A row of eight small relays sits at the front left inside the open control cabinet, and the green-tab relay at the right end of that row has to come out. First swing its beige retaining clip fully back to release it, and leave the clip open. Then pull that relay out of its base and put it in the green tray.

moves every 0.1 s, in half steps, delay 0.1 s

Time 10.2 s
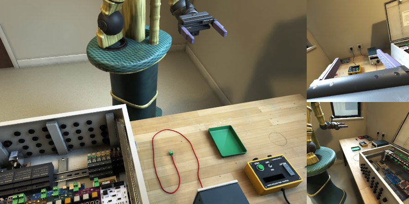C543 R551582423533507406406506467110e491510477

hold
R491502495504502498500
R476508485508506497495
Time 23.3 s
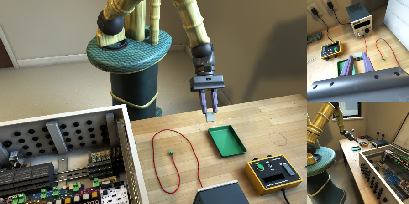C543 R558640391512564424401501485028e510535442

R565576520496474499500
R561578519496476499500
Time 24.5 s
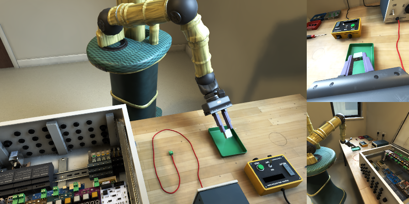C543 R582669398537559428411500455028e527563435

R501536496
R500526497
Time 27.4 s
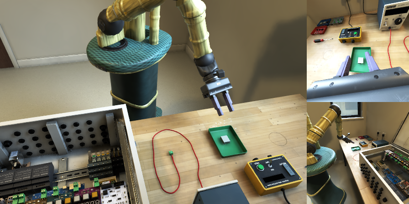C543 R578651404536559428411500455044e521546442

done
